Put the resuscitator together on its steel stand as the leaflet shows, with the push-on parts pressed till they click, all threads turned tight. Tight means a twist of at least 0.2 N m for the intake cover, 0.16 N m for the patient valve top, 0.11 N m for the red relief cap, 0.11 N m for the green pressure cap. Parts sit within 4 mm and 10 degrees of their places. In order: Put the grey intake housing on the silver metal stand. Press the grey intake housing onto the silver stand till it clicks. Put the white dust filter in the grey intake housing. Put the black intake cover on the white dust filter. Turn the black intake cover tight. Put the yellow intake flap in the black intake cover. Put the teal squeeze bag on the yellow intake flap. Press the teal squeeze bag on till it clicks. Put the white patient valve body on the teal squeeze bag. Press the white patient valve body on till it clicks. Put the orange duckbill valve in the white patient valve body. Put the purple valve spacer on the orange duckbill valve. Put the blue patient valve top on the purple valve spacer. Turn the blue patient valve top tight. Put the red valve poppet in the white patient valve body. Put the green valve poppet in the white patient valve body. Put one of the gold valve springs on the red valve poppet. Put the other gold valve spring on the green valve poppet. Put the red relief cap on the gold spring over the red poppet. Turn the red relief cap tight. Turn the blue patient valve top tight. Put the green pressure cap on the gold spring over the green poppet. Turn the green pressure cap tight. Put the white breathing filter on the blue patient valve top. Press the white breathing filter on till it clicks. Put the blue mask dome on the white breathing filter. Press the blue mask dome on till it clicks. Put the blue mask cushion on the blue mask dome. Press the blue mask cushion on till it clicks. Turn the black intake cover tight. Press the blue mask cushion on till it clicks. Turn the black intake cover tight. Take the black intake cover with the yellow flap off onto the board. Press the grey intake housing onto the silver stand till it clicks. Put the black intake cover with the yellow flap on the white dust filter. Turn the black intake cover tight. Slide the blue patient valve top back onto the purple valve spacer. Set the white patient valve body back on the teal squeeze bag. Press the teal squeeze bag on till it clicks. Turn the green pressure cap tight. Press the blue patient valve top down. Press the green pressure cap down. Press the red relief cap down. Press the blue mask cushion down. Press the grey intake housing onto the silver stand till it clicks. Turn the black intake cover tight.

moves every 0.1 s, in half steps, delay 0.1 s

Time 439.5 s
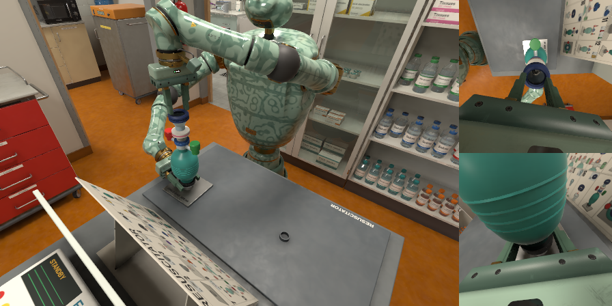C537 R472643394570531436433500426063e435605498 L468572398500600500418500443037e537540401

hold
R500498500500500500497
R500500500500500500496
hold
R501500501500500500497
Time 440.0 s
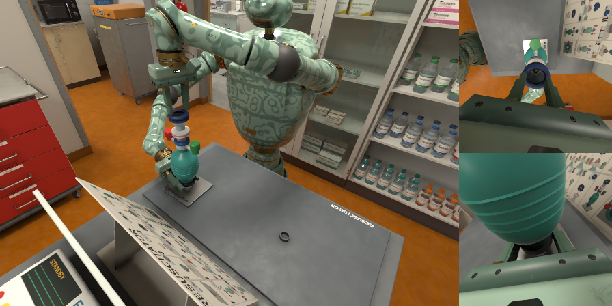C537 R472643393570532436433500426059e435605498 L468572398500600500418500443037e537540401

hold
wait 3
R501498501500498500500
R501498501500496500500
R501498501499496501500
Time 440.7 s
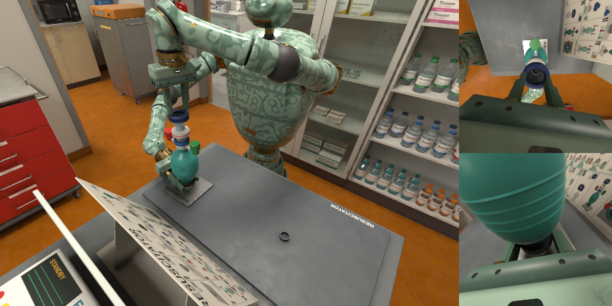C537 R472643394571532437433500426057e435605497 L468572398500600500418500443037e537540401

R501498501500496500500
hold
R501498501500498500500
hold
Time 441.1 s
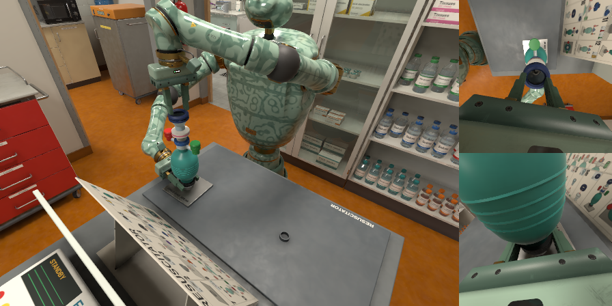C537 R472643394572532438435500424057e435604497 L468572398500600500418500443037e537540401

hold
R501498501500500500511 L506488497499500501532
L516478491
L537480476500498500500
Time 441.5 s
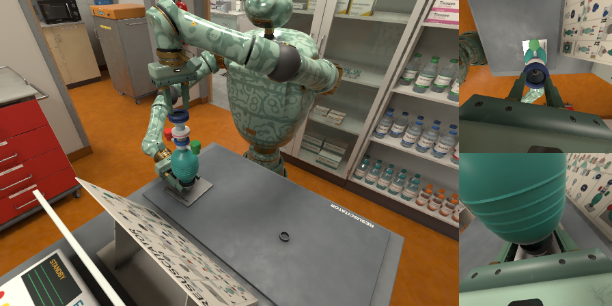C537 R472643394572532439435500424068e435604497 L469570397499600500418499443067e538539400

R499500501 L556492461500496500500
R488500508 L574498447500492500500
R475498518 L582500441500488500500
R458496531 L587502440501486499500
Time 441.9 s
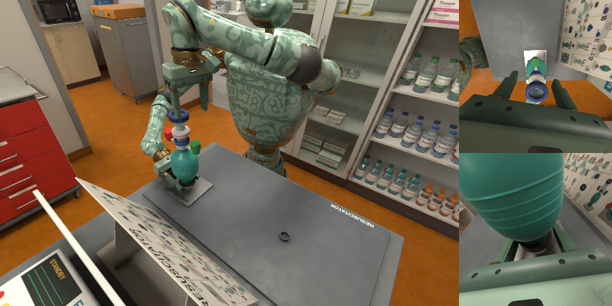C537 R469643395572532439435500424068e434604498 L483569386499600499421499439069e552538390

R444492542 L584512440501486499500
R438476548 L574536447501486499500
R439456546500498503500 L562560455500486500500
R459430533504498507500 L543582470499486499500
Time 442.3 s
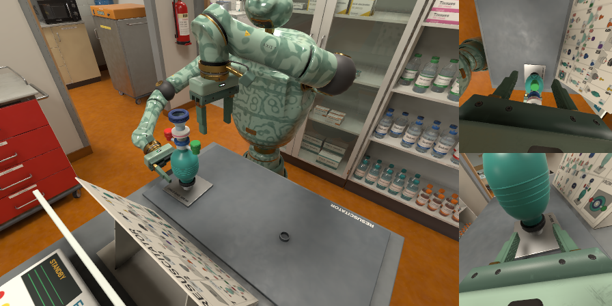C537 R457639405572532439435499424068e428600507 L498577375499600500427499431069e568543381

R483410516508496509500 L524594485500486497500e529568475
R497400506510496510500 L510598496501486499500e516566482
R500400503511496512500 L501594499500488500500e510562488
R501400504511496512500 L500580500500492500500
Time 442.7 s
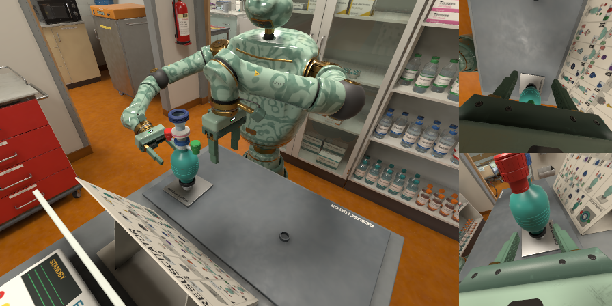C537 R454619406570541442437500423068e422586510 L501596373500600500435500424069e572556377

R504402502511496512500 L501564501500496500500
R517414489508496512500 L501546501
R533432477505496509500e502444468 L501530501
R545458469504498504500e508464462 L501514501
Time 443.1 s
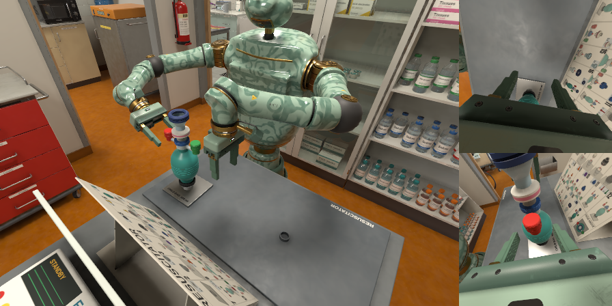C537 R458601404568550447439500421068e421573506 L501607373500600500436500423069e573563376

R545482466 L501504501
R538496473
R525500482
R512500492
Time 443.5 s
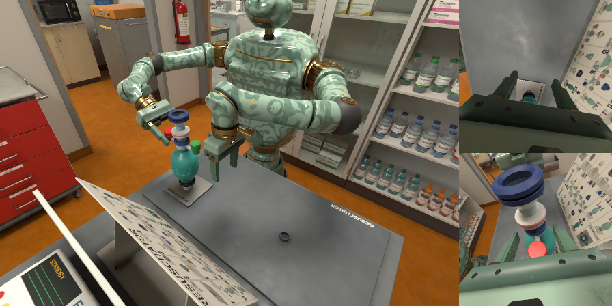C537 R465599398568551448439500421068e423571499 L501608373500600500436500423069e573564376

hold
hold
R501498501
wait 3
R504500499500500500485
R509500495
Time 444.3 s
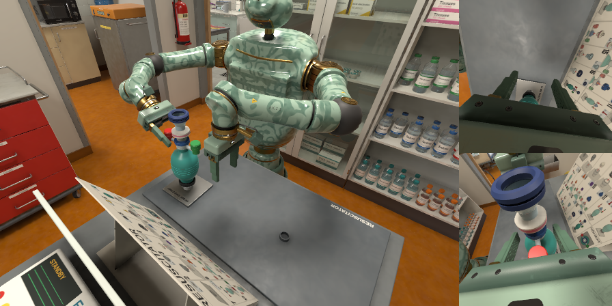C537 R466599398568551447439500421068e423571499 L501608373500600500436500423069e573564376

R512502492499500501500
R513502490
R514502492
R513500493
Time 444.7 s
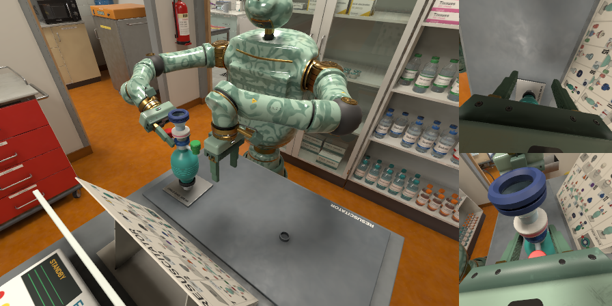C537 R468600396568551447439500421053e424572497 L501608373500600500436500423069e573564376

R507500496
hold
hold
hold
hold
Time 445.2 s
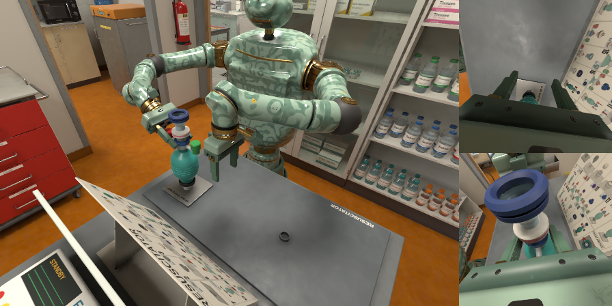C537 R469600395568551447439500421053e425572496 L501608373500600500436500423069e573564376

hold
hold
R501498501500500500493
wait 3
R499500501500500500493
hold
hold
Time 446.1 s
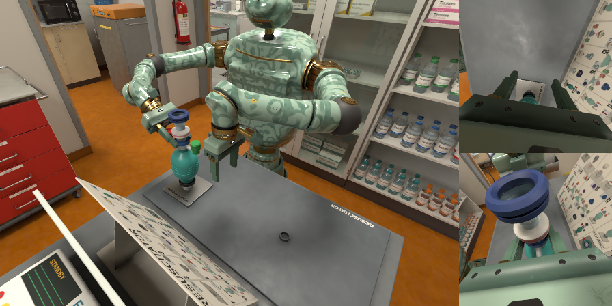C537 R469600395568551447439500421046e425572496 L501608373500600500436500423069e573564376

R501500501
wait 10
R500496500
R500494500
R501488501
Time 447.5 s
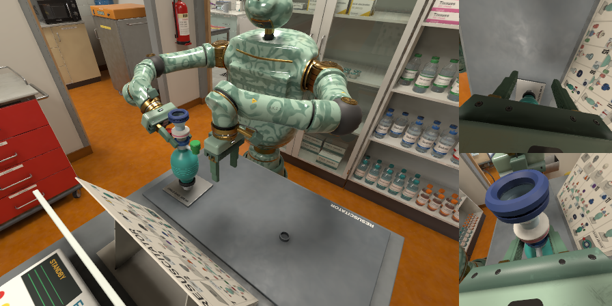C537 R469600395568551447439500421046e425571496 L501608373500600500436500423069e573564376

R501482501
R501478501
R501472501
R501468501
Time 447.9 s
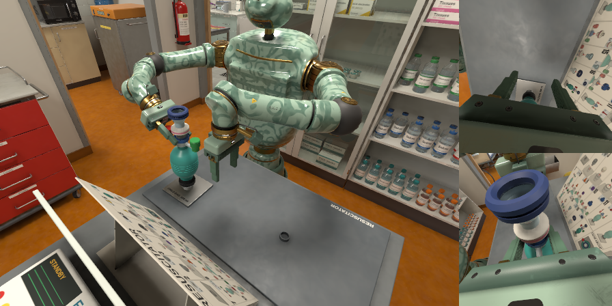C537 R469596395568551447439500421046e425569496 L501608373500600500436500423069e573564376

R500468503
R500472503
R501478501
R501486501
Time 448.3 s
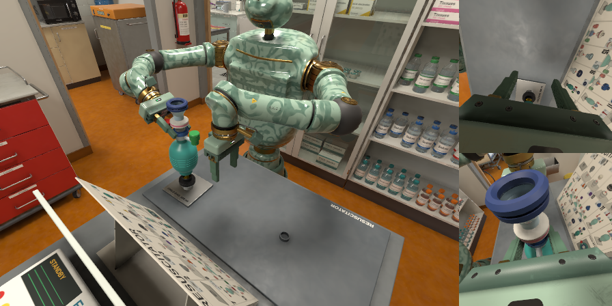C537 R469590395568551447439500421046e425567496 L501608373500600500436500423069e573564376

hold
hold
hold
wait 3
R502498514
